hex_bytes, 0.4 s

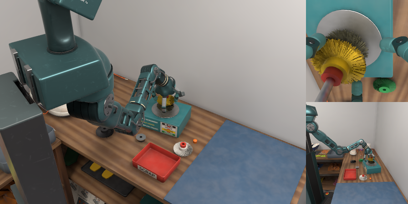R 61 907 1204, 3 98 21, -92 11 -38, 87, tips 0 -56 153, 38 22 152, -48 28 152. Base. Camera 1839, 0 60 80, 100 0 0

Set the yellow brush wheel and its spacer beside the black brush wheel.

7EC7F17838008008008D480084D7F27CA7DB7F18297F07F6800800800
